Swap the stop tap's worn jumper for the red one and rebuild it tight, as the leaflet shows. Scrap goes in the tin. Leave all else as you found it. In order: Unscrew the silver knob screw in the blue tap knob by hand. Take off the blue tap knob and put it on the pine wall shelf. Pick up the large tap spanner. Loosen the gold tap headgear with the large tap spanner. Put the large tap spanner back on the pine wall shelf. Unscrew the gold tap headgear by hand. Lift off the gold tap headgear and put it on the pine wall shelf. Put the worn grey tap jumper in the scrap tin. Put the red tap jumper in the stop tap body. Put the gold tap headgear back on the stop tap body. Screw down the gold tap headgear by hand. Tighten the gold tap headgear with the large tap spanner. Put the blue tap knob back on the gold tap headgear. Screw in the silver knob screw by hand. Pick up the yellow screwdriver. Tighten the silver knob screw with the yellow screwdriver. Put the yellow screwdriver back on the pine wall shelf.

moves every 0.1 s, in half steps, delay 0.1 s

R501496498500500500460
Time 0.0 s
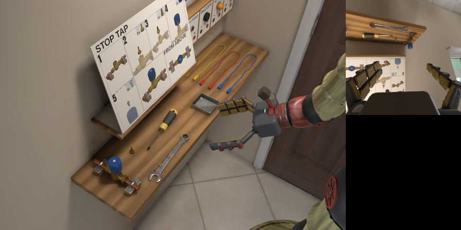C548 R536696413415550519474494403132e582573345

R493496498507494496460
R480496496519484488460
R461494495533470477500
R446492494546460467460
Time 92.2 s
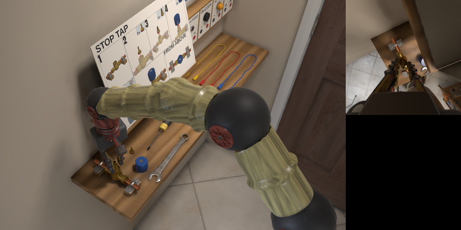C548 R463740414501600504589497546023e533619353

R503496497500614506500
R502496499500614506500
R502496499502616506500
R501498498501616504500
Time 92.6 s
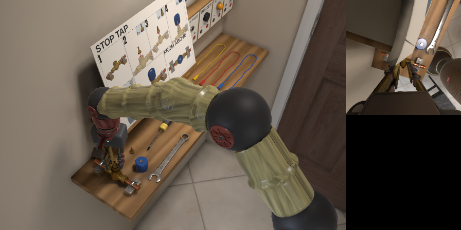C548 R463740414501600504590501456023e533619352

R501498498499614504500
R501496498500614506500
R502496499502616506500
R502496499502616506500
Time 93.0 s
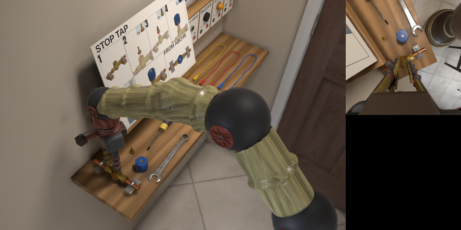C548 R463740414501600504528503404023e533619352

R499498498501614504500
R501498498501606504500
R502496499501568504500
R502496499501528502500
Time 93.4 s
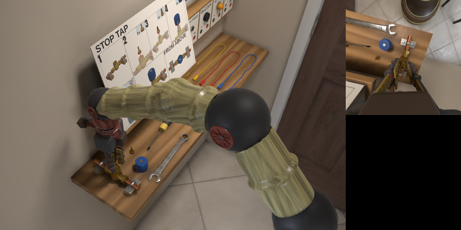C548 R463740414501600504462504407023e533619352

hold
R501498498500500500488
hold
hold
R502496499
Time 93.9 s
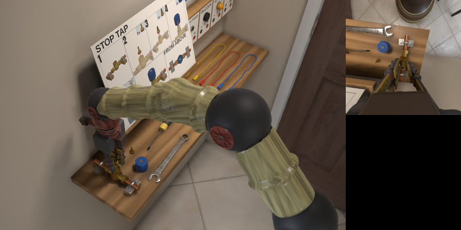C548 R463740414500600504457504410021e533619352

hold
hold
R502496499500492500500
R502496499499454498496
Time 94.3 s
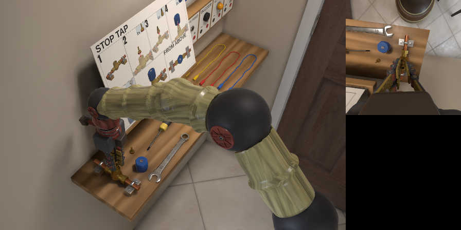C548 R463740414500600504458504409014e533619352

R502496499499412496500
R502496499501390496500
R502496499501384496500
R502496499501384496500
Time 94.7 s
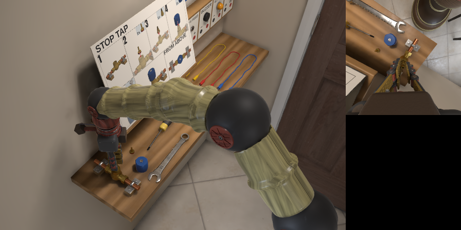C548 R463740414501600504519504402013e533619352

R502496499499386496500
R502496499498386494500
R502496499500384494500
R502496499501384496500
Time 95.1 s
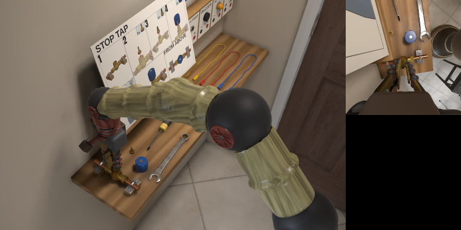C548 R463740414501600504585501448013e533619353

R502496499499384496500
R502496499498386494500
R502496499500386494500
R502496499501384496500
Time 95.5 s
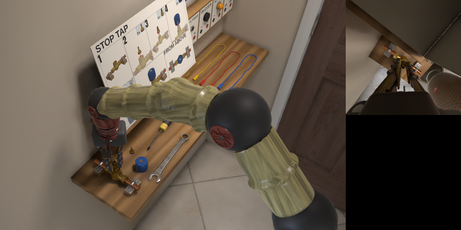C548 R463740414501600504596498527013e533619353

R502496499499384496500
R502496499498384494500
R502496499500386494500
R502496499501386496500
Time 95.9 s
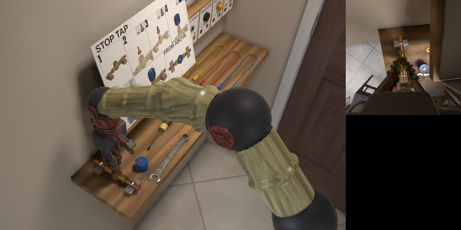C548 R463740414501600504553497585013e533619353

R502496499501384496500
R502496499500384494500
R502496499500384494500
R502496499501386496500
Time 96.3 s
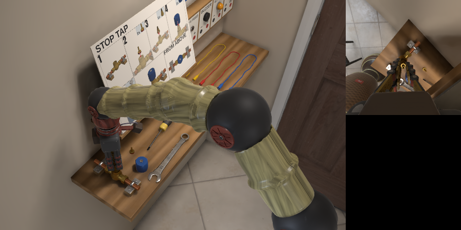C548 R463740414501600504473496596013e533619353

R502496499501392496514
R502496499501430496510
hold
R502496499500496500500
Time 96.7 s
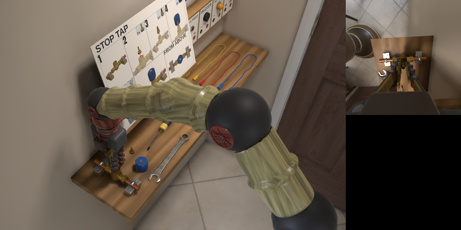C548 R462740414501600504417498556014e533619352

hold
hold
hold
hold
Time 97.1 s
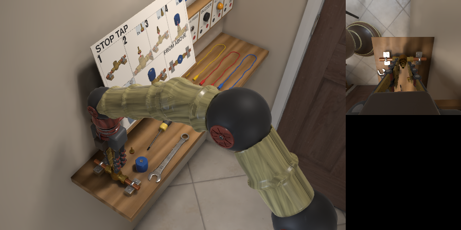C548 R462740414501600504416498554023e533619352

hold
hold
R502498499501546502500
R502498499501592504500
R501496498502614506500
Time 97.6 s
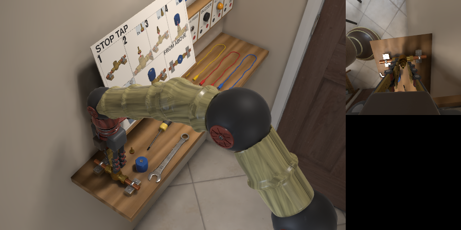C548 R463740414501600504437497578023e533619353

R501496498502616506500
R504496499499616504500
R502496499499614504500
R502496499502614506500
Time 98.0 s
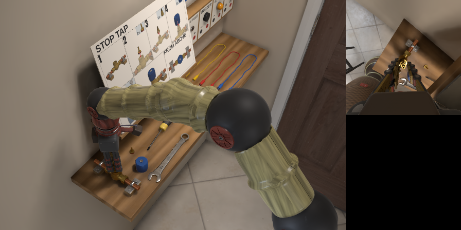C548 R463740414501600504515496599023e533619353

R501498498502616506500
R503498497501616504500
R502496499499614504500
R502496499502614506500
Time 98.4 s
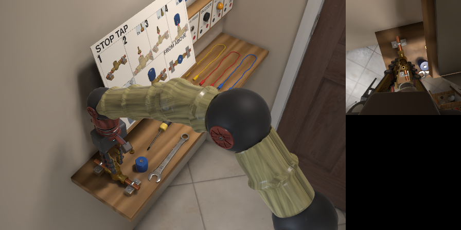C548 R463740414501600504577496564023e533619352

R502496499502616506500
R503498497502616506500
R501498498500614506500
R501498498499614504500
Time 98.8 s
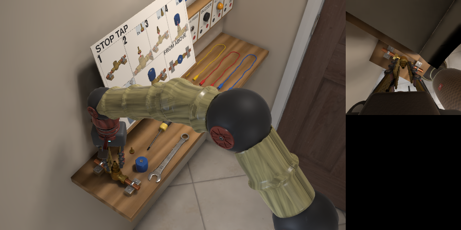C548 R463740414501600504597500476023e533619352

R502496499501616504500
R501496498502616506500
R501496498502614506500
R501496498502614506500
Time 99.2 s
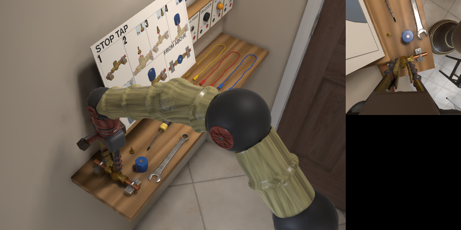C548 R463740414501600504556503417023e533619352

R502498499501614504500
R502498499500616506500
R502498499500608506500
R501496498501568504500
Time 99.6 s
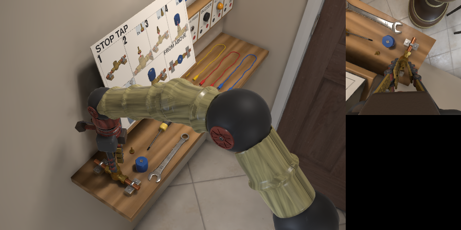C548 R463740414500600504477504403023e533620352

R501496498500526500500
hold
R500498500500500500488
hold
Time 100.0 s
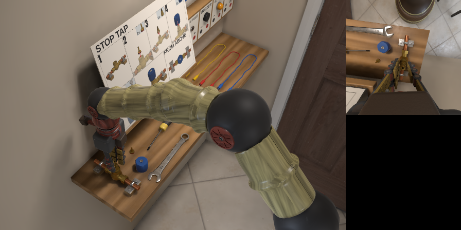C548 R463740414501600504458504409023e533620352

hold
hold
hold
hold
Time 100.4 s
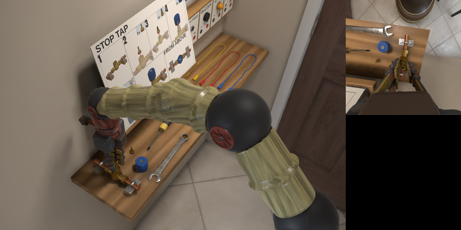C548 R462740414500600504458504409018e533620352

hold
hold
R504498499500492500496
R504498499501454498500
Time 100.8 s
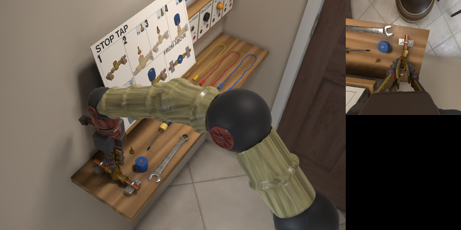C548 R462740414500600504459504409014e533620352

R504498499501412496500
R504498499501390496500
R504498499498386494500
R502496499500386494500
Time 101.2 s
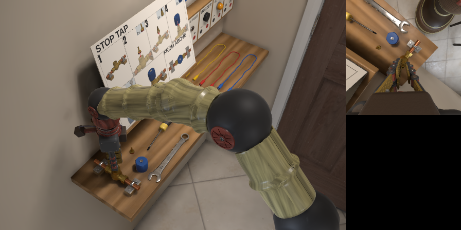C548 R463740414500600504529504404014e534619352

R502498499500384494500
R502496499499384496500
R502496499499384496500
R502498499499386496500
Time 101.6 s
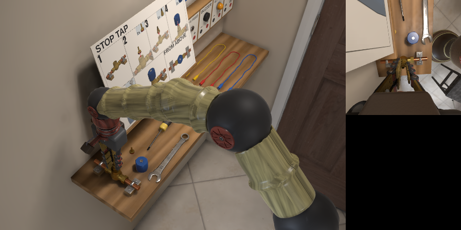C548 R463740414501600504590501457014e533619352

R502498499501386496500
R502498499500384494500
R502498499500384494500
R502498499498384494500
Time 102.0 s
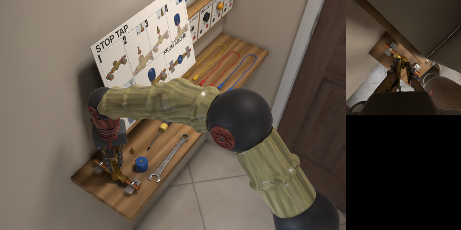C548 R463740414501600504596498528014e533619352

R502498499498386494500
R502498499500386494500
R502498499500384494500
R502498499501384496500
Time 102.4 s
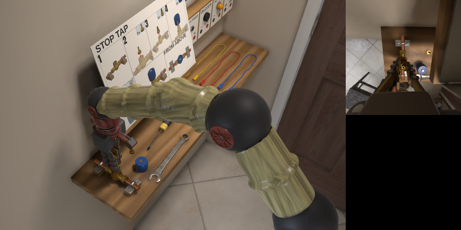C548 R463740414501600504534496594014e533619352

R502498499501384496500
R501498498501386496500
R501498498500386494500
R501498498500384494500
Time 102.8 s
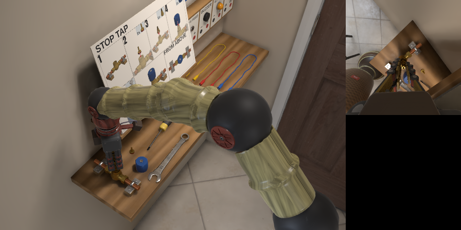C548 R462740414501600504454496589014e533619352

R502498499500392494515
R502498499499430498509
hold
R502498499500496500500
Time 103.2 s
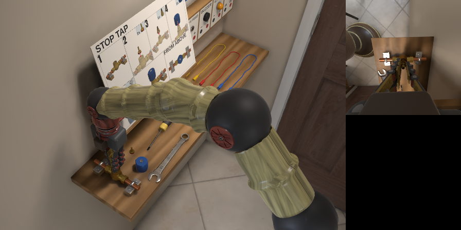C548 R462740414500600504416498554015e533619352

hold
hold
hold
hold
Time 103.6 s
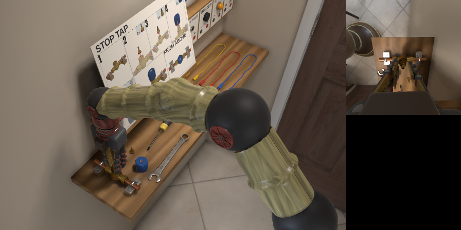C548 R462740414501600504416498554029e533619353

hold
hold
hold
hold
R502496499501546502500
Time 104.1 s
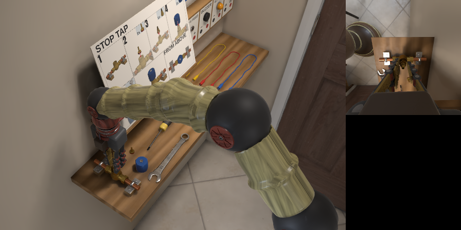C548 R462740414501600504416498554023e533619352

R502496499501592504500
R504496499501614504500
R503496497502614506500
R501496498502616506500
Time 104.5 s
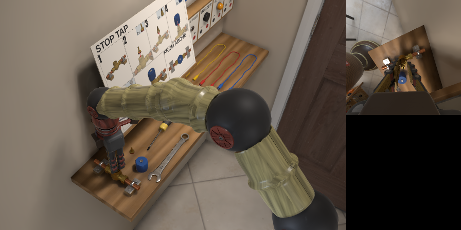C548 R463740414501600504454497589023e533619352

R502496499500616506500
R502498499499616504500
R502498499501614504500
R501498498501614504500
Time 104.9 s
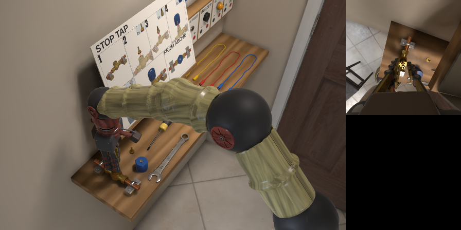C548 R463740414501600504535496593023e533619352

R501496498502614506500
R504496499502616506500
R504496499502616506500
R501496498500614506500
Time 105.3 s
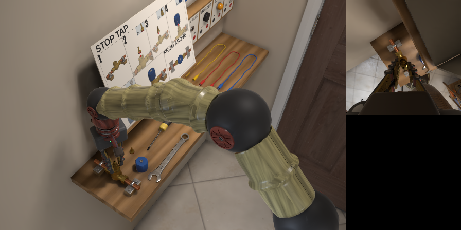C548 R463740414501600505596498527023e533619352

R501496498500614506500
R502498499499616504500
R502498499501616504500
R501498498502614506500
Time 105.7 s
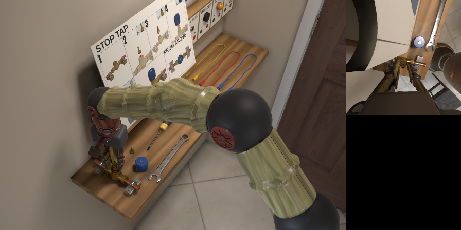C548 R463740414501600504585501447023e533620352

R501496498502614506500
R501496498502616506500
R500496500501616504500
R500496500501614504500
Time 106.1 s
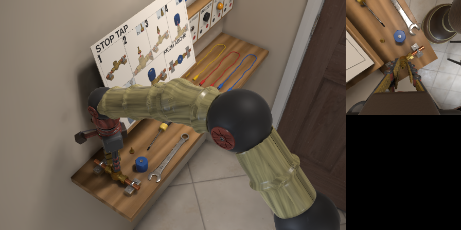C548 R463740414501600504518504402023e533620352

R502496499502606506500
R501496498501568504500
R501496498501528502500
hold
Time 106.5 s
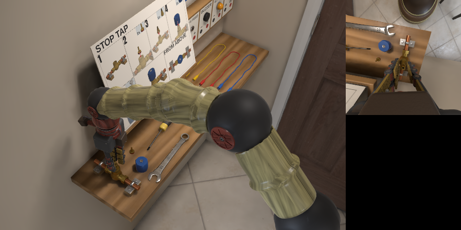C548 R463739414501600504458504409023e534620352

R502498499500500500488
hold
hold
hold
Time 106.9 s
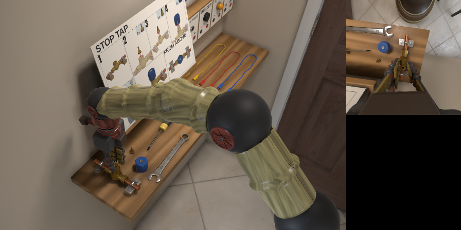C548 R463740414501600504457504410018e533620352

hold
hold
R502498499500492500500
R502498499499454498496
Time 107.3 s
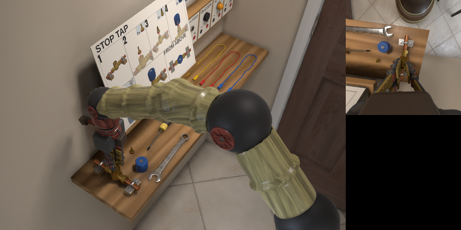C548 R463739414501600504459504409014e534620352

R502498499499412496500
R502498499501390496500
R502498499501384496500
R502498499499384496500
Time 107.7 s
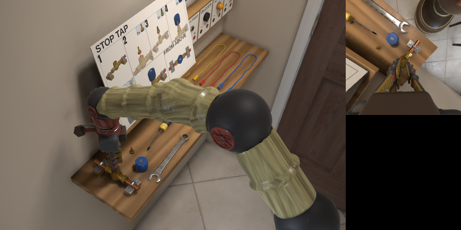C548 R463739414501600504519504402014e533620352

R502498499498384494500
R502498499499386496500
R502498499501386496500
R502498499501384496500
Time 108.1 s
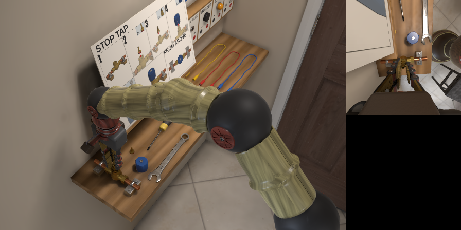C548 R463739414501600504585502448014e533620352

R502498499500384494500
R502498499498386494500
R502498499498386494500
R502498499498384494500
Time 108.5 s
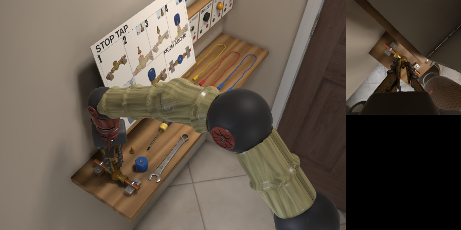C548 R463739414501600504596498527014e534619352

R502498499500384494500
R502498499501384496500
R502498499501384496500
R502496499500386494500
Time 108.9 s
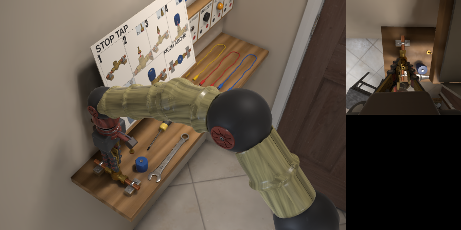C548 R463739414500600504534496594014e534619352

R502496499500386494500
R501496498501384496500
R501496498499384496500
R501496498500386494500
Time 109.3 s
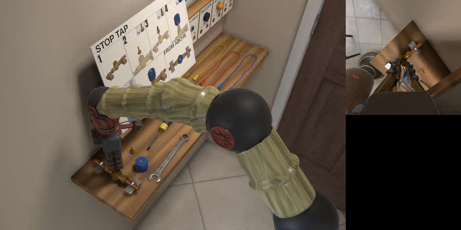C548 R463739414500600504463496593014e534619352

R501496498500392494514
R502496499499430498509
hold
R502496499500496500500
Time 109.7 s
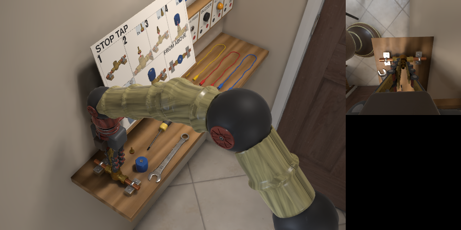C548 R463739414500600504416498554016e534619352

hold
R501498498
hold
hold
hold
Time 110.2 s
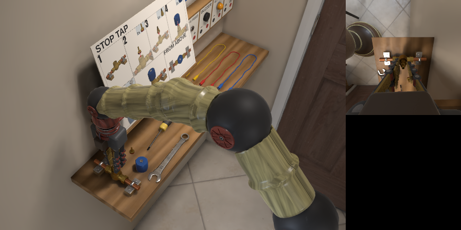C548 R462739414501600504416498554023e533619352

R502496499501546502500
R502496499501592504500
R502496499501614504500
R502498499501616504500
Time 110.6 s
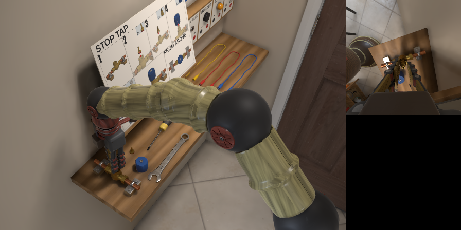C548 R463739414501600504454497589023e533619352

R502498499502616506500
R502498499502614506500
R502496499502614506500
R503496497499616504500
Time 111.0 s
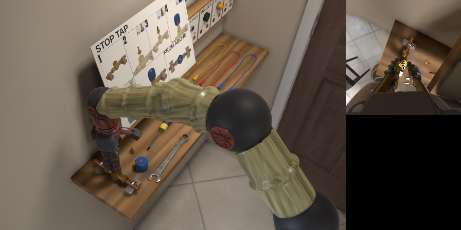C548 R463739414501600505535495594023e533619352

R501496498499616504500
R502496499502614506500
R502498499502614506500
R503496497502616506500
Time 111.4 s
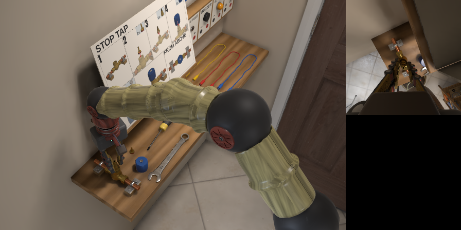C548 R463739414501600504593498537023e534619352

R501496498499616504500
R501496498499614504500
R502498499502614506500
R502498499502616506500
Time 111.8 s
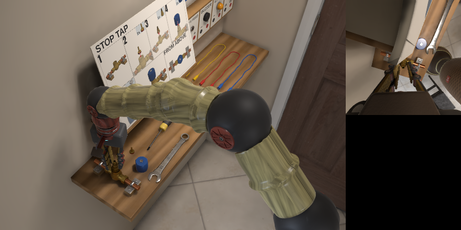C548 R463739414501600504590501456023e534620352

R501496498502616506500
R501496498501614504500
R501496498501614504500
R500496500502614506500
